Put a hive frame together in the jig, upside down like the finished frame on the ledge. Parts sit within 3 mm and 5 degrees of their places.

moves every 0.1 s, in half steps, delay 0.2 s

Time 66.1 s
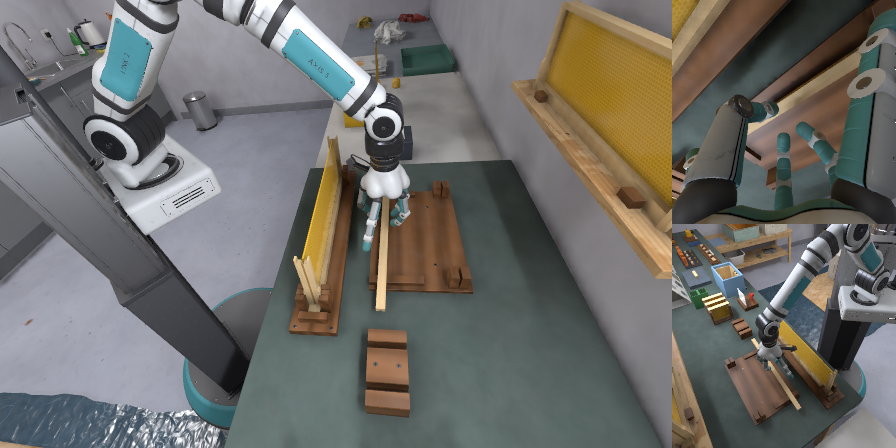C544 R512628385500600500599500486033t500476647i611464631m514520646r485520646l388463629e435499395

hold
hold
R497496503
R496496501
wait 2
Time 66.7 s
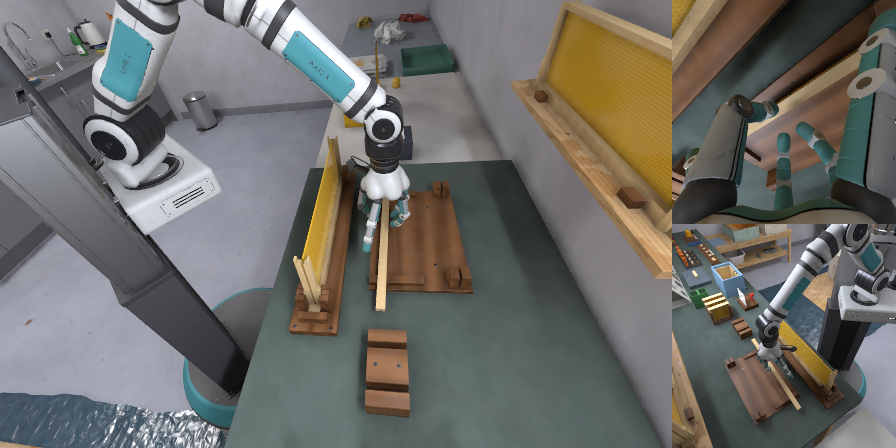C544 R512627386500600500599500486033t500476647i611464631m514520646r485520646l388463629e435498395

hold
R497510500
R497522500
R498534501
R498538501502500499500t500502500i502500498m499499500r501499500
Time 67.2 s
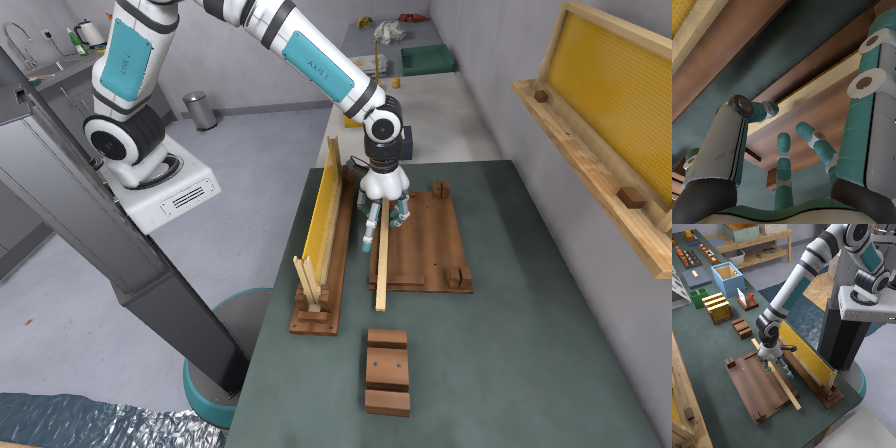C544 R511630385500600500599500486033t500476647i611464631m514520646r485520646l388463629e436499395

R497532500t500505500m497496500r503497500
R496522498t500505500
R497510500t500505500i502499498m497496500r503496500
Rt500505500m497496500r503496500
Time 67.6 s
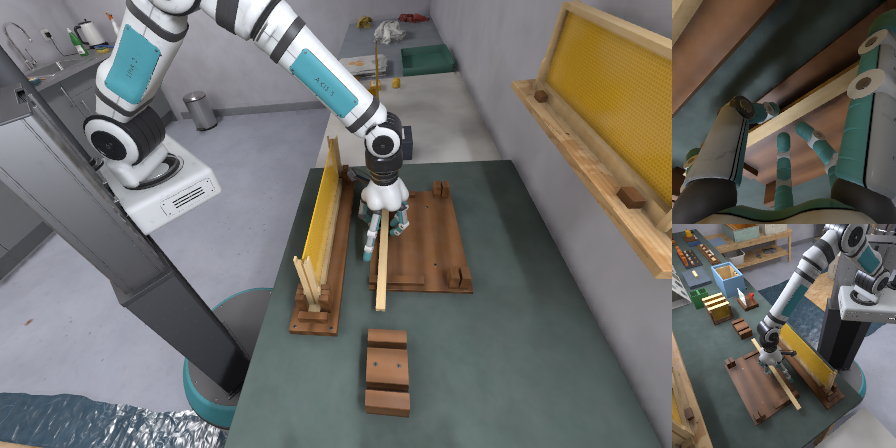C544 R511637385500600500599500486026t500480647i610464631m512517647r487518646l388463629e440503395

Rt500505500m497496500r503496500
Rt500500499m500499500r503496500
Rt500507496m497495497r503495497
Rt500519488i499500501m491486490r509487490l505502504
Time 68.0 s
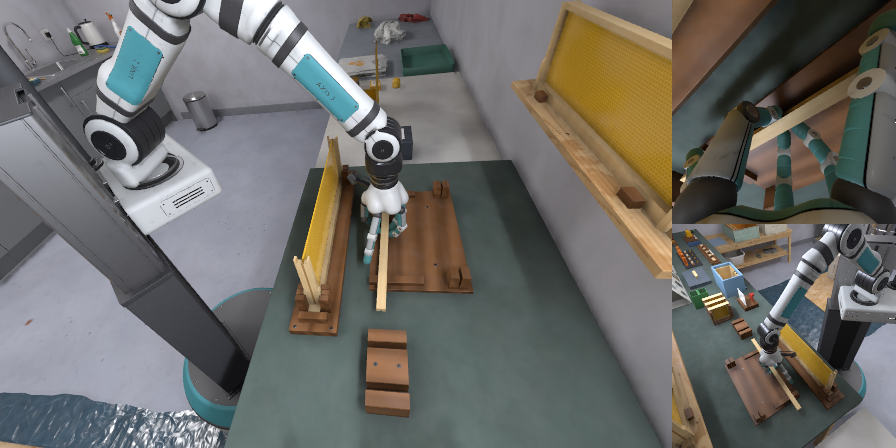C544 R512638386500600500599500486020t500483648i611464631m510515647r489515647l388463629e440503395

Rt500529480i496501504m485479483r513481484l506502505
R497498500t500530478i493502506m485478482r513479483l506502505
R497496500i493502506m488478484r511479485l506502505
R497480500i493502505m490478484r510479485l506502505
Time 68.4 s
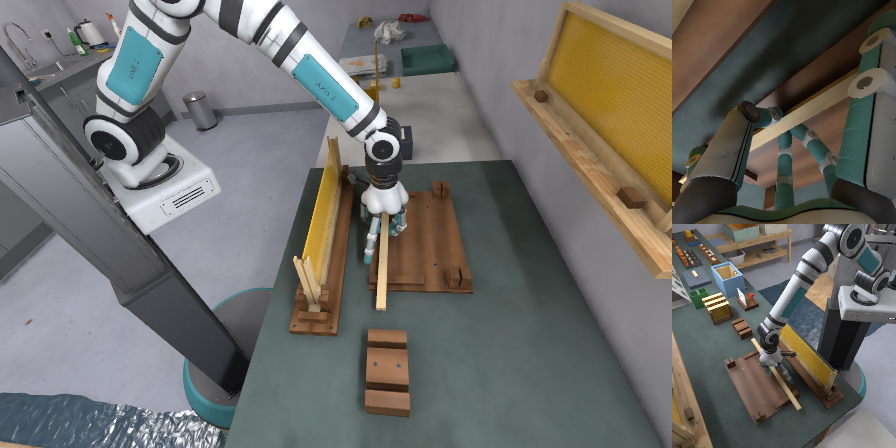C544 R512638386500600500599500486014t500485646i608465634m506513645r493513645l393465634e440503395

R497458500i495502504l506502504
R497432500l506502504
R493412501i496501503m491477484r509479485l506502504
R484402503i498501501r509478485l507502504
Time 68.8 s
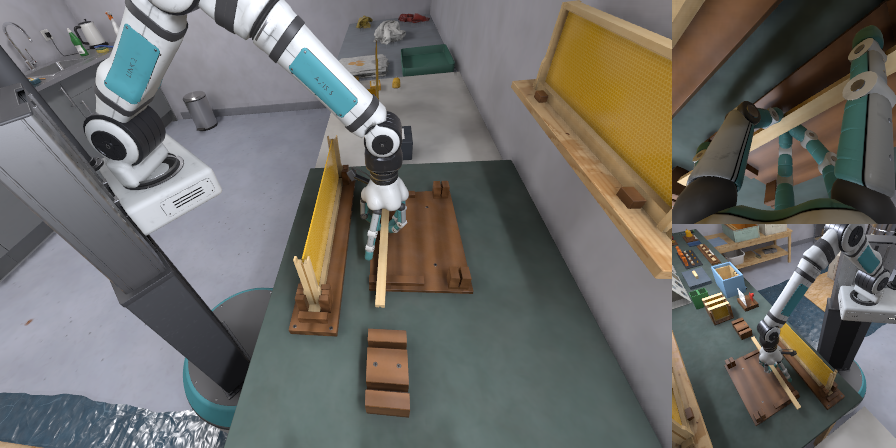C544 R512632386500600500599500486014t500485646i602467639m506513645r493513645l399467639e436499395

R473402505500500503500l507502504
R458408509500498503500m492477484l506502503
R442416512498498504500r508478485l505502502
R431426514497498503500
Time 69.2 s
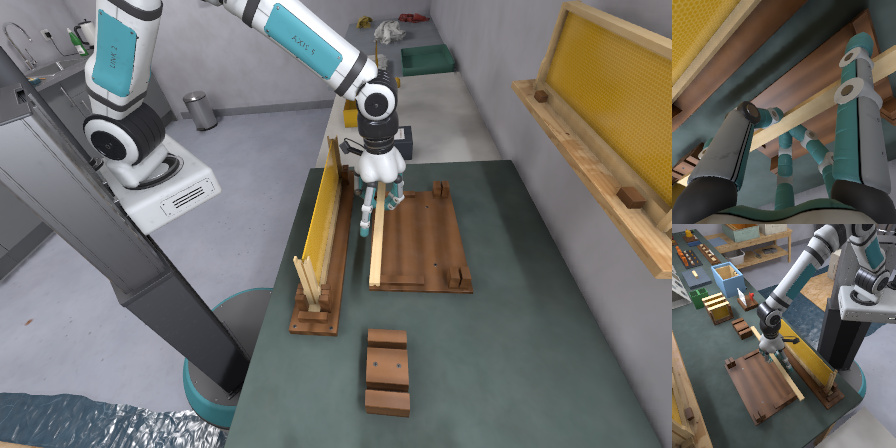C544 R506609387500600500599500486014t500485646i595469643m507513645r493513645l408470644e423488397

R422436516498498504500
R413454515500498503500
R414474512500498503500m493476484r507477485
R427492509
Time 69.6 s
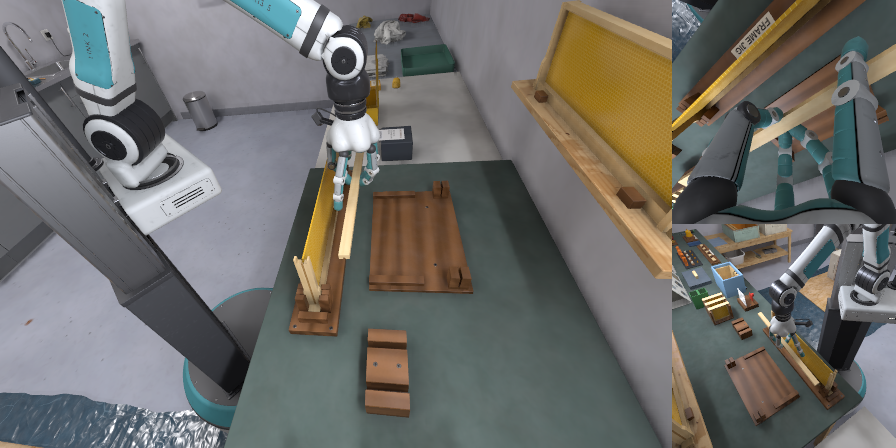C544 R492596389498600499599502488014t500485646i595469643m507513645r493513645l411471645e404479400

R445502506
R467506504
R481504503
R492502499m494476485r506477486
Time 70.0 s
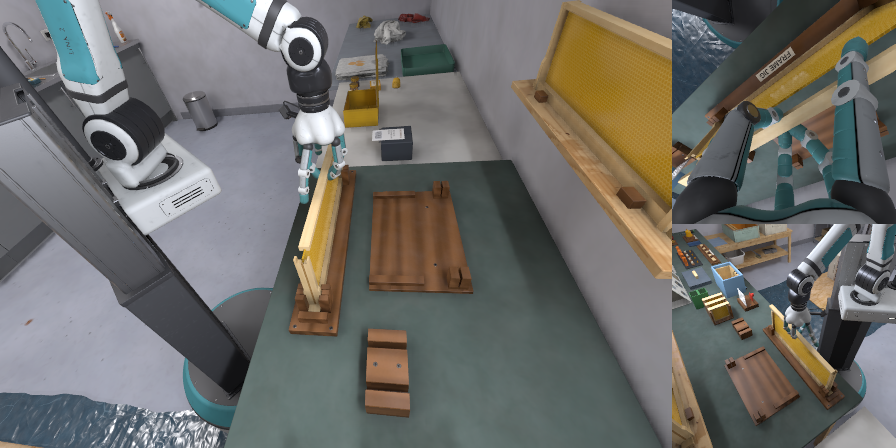C544 R477595391497600498599502488014t500485646i595469643m507513645r493513645l411471645e394476401

hold
hold
R500498500
Rm495476485r505477486
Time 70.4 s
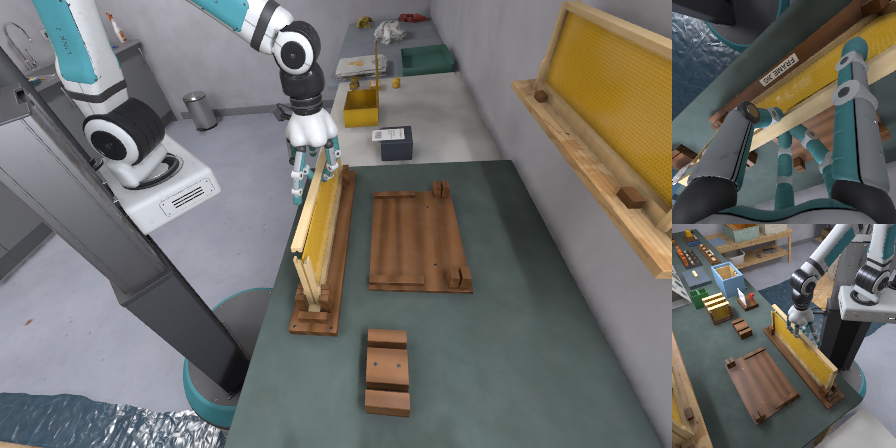C544 R476595391497600499599503488014t500485646i595469643m507513645r493513645l411471645e394476401

hold
hold
R500500500
Rm496476485r504477486
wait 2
R497506500
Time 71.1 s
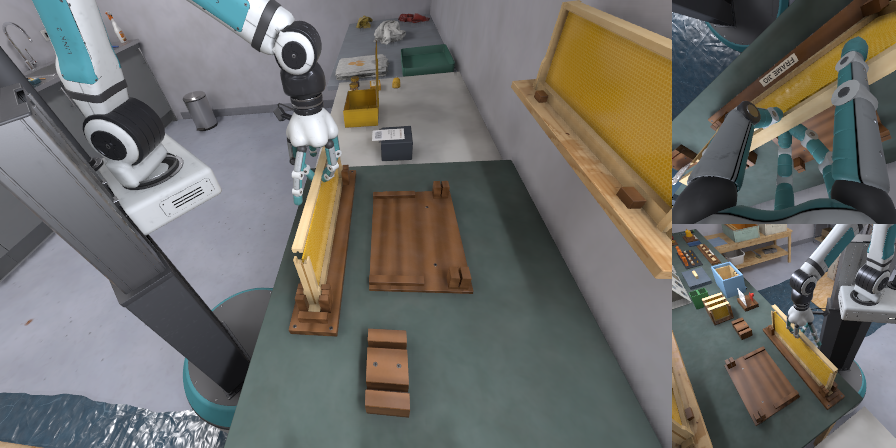C544 R476595391497600499599503488014t500484646i595469643m507512645r493513645l411471645e394476401

R494514499t500530478m497476486r503477487
R496514498
R500510500
R504508499
R506506498
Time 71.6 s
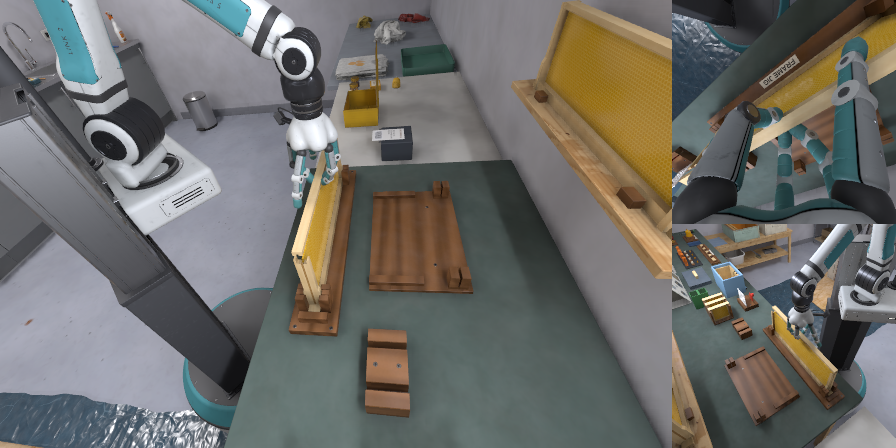C544 R475598391497600499599503488014t500484646i595469643m507512645r492513645l411471645e395476401

R502506499t500530477m498476486r502477486
R497506500
hold
Rr501477487
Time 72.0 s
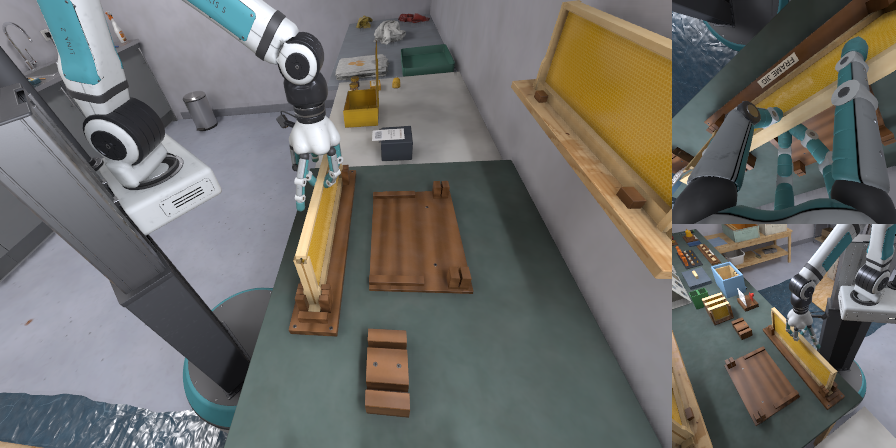C544 R476600391497600499599503488014t500484646i595469643m508512645r492512645l411471645e397477401

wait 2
R498502501
R498506501t500524484i504499497m496482490r504484491
R499506498t500509495i501499499m499494497r500494497
R499506498t500499500i501500500m501500500r499500500
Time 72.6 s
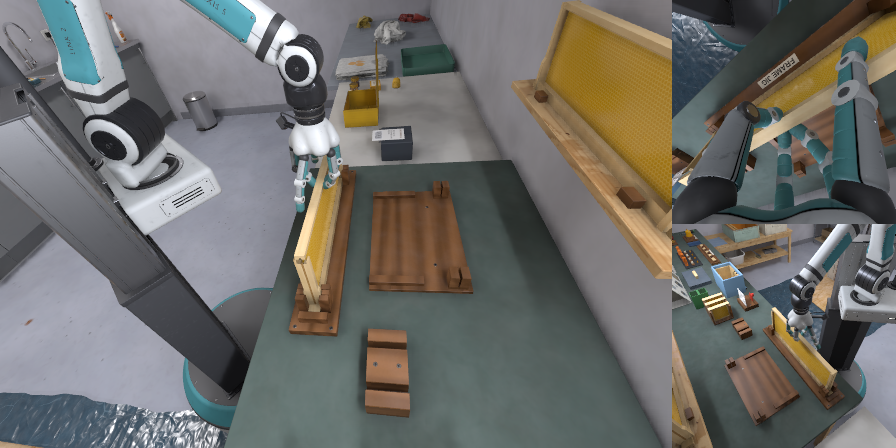C544 R476601391497600499599503488014t500484646i595469643m508512645r492512645l411471645e397477401

Rm501500500r499500500
Rm501500500r499500500
Rt500500499m501500500r499500500
Rt500497499i504499498m503503500r497502500l496499498
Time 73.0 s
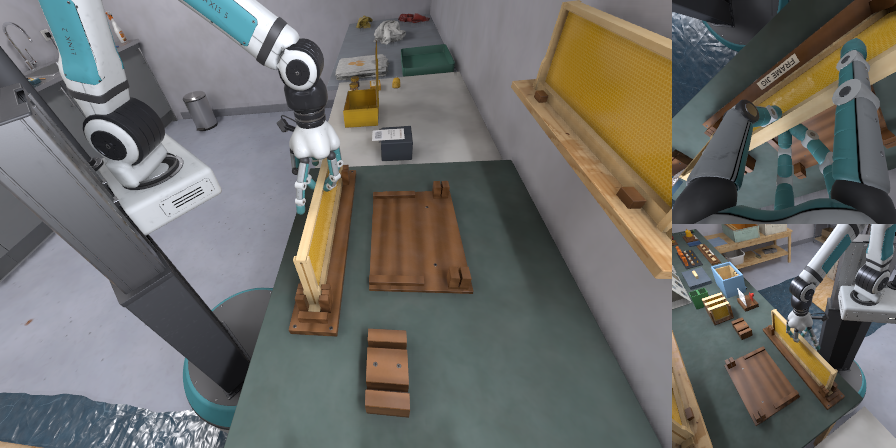C544 R476602391497600499599503488018t500482647i595470644m508514646r492514645l411471645e398477401

Rt500494499i508497494m506506500r495506500l490497495
R500486500t500494500i511496492r494506501l485495491
R500468500t500497501i508497494m504503501r496504501l487496492
R497444500499498493500i512496490l489496493
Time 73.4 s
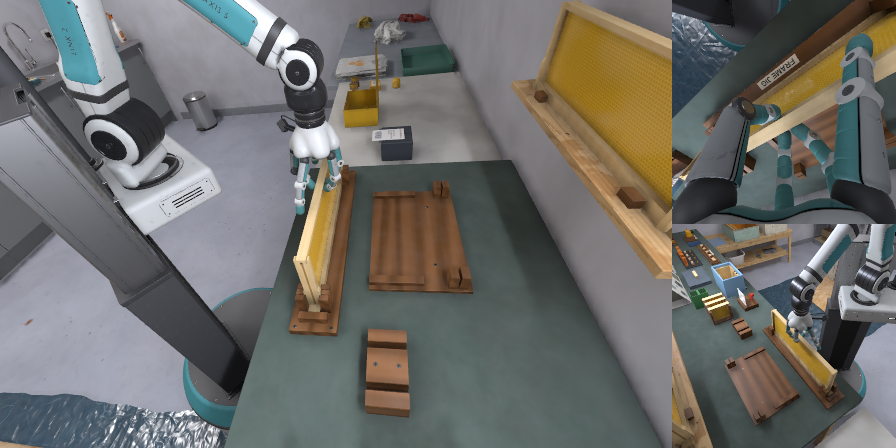C544 R476601391497600499599503488030t500476646i600468640m513518645r487518645l402468640e397477401

R493426501498498486500t500498501i508497493m502502501r498502501l492497494
R487418500499500477500t500494500m503505500r497505500l493498494
R486422502498500473500t500491500i503499497m505508500r495507500
R490438501498498476500t500490500m506509500r494509500
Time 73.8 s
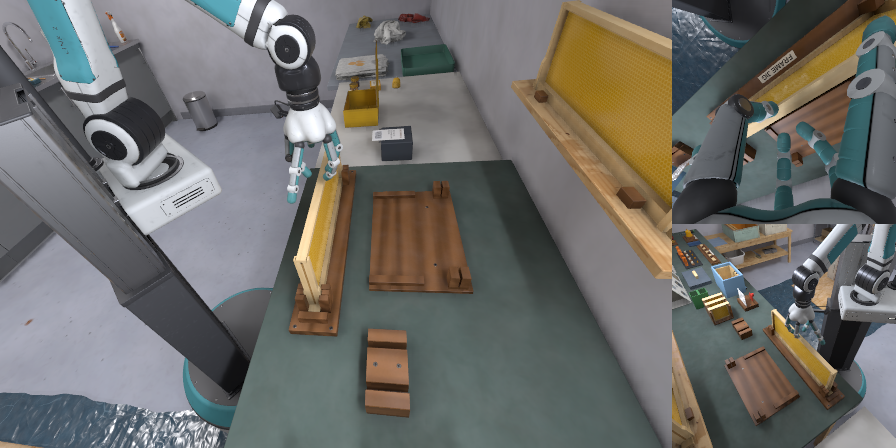C544 R475586391507600498599492489037t500473647i611464631m515521646r484521646l390464632e382474402

R493454501499498483500t500491500m506508501r494508501
R496470498498500488500i501500499
R499482498499500493500m502503500r498503500
R500492500500500497500
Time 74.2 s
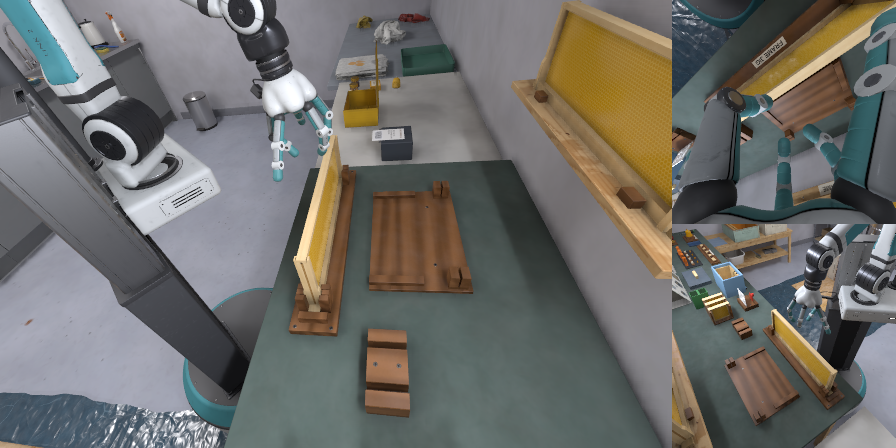C544 R474575391522597497597478490060t500462647i612464630m522530647r478530647l387464629e367474404

hold
hold
hold
hold
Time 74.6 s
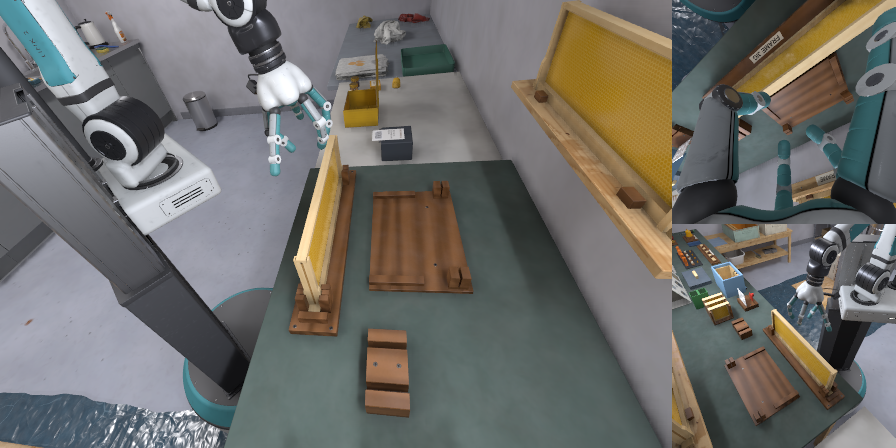C544 R474574392523597497597476490062t500461647i612464629m523532647r477532647l387464629e366474404

hold
hold
hold
hold
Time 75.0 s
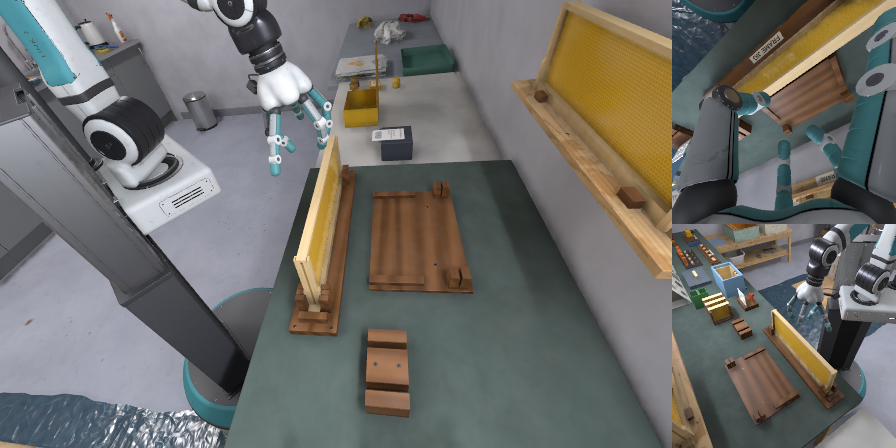C544 R474574392523597497597476490062t500461647i612464629m523532647r477532647l387464629e366474404

hold
hold
hold
hold
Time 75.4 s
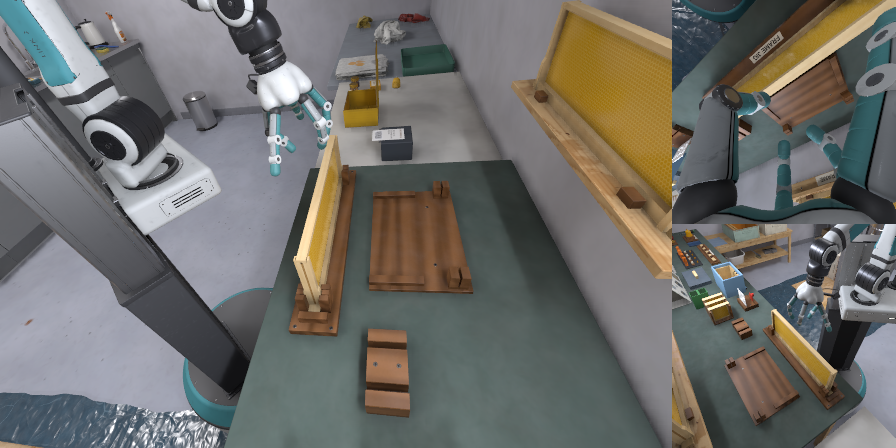C544 R474574392523597497597476490062t500461647i612464629m523532647r477532647l387464629e366474404

done
